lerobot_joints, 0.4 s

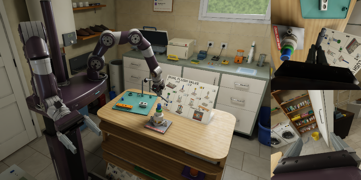R joints 31 -5 46 127 -23 -61 -169, 448 -332 1277, 94 -16 -31, -20 -98 -9, 94. L joints 38 31 45 80 -56 20 13, 367 502 1045, 0 35 -94, 3 94 35, 10. Torso joints 925. Base. Camera 874 -706 1746, -45 77 -45, 86 50 -1
{"right_j1.pos": 31.2, "right_j2.pos": -4.8, "right_j3.pos": 45.7, "right_j4.pos": 126.9, "right_j5.pos": -23.4, "right_j6.pos": -60.7, "right_j7.pos": -169.2, "right_grip.pos": 100, "left_j1.pos": 37.5, "left_j2.pos": 31.3, "left_j3.pos": 44.5, "left_j4.pos": 80.3, "left_j5.pos": -55.6, "left_j6.pos": 19.5, "left_j7.pos": 12.8, "left_grip.pos": 11, "t1.pos": 924.8, "forward.pos": 0.0, "left.pos": 0.0, "turn_left.pos": 0.0}

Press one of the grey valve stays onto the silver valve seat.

{"right_j1.pos": 31.3, "right_j2.pos": -4.8, "right_j3.pos": 45.7, "right_j4.pos": 126.9, "right_j5.pos": -23.6, "right_j6.pos": -60.7, "right_j7.pos": -169.1, "right_grip.pos": 100, "left_j1.pos": 26.3, "left_j2.pos": 26.5, "left_j3.pos": 52.6, "left_j4.pos": 78.5, "left_j5.pos": -79.9, "left_j6.pos": 26.8, "left_j7.pos": 6.9, "left_grip.pos": 0, "t1.pos": 924.8, "forward.pos": 0.1, "left.pos": 0.0, "turn_left.pos": 0.0}
